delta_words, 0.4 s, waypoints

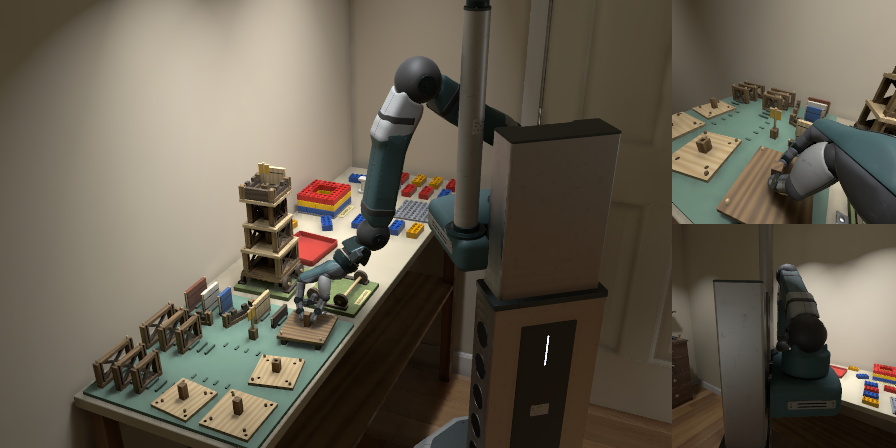R -92 876 1326, -20 82 -54, -95 -2 33, 2, tips 15 34 124, 16 59 125, 6 44 72. Base. Camera 931, -1 44 90, 100 3 0

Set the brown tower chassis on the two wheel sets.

R left 3 up 29 away 1 tipaway 0 close 2t501509497i502490497m500500496 B500500500
